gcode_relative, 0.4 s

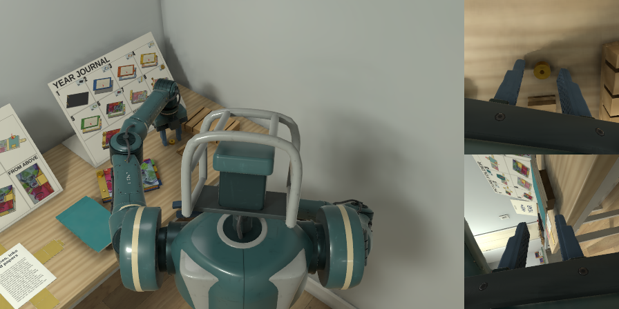R 294 166 64, 0 99 -17, 6 -17 -98, 34. L 645 219 18, 1 0 -100, 51 -86 0, 42. Base. Camera -556 30 1071, 73 -1 -68, -1 -100 0

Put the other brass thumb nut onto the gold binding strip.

T2 G91 G1 X0.4 Y-0.2 Z-1.1 A-0.5 B0.0 C0.0 S1.9
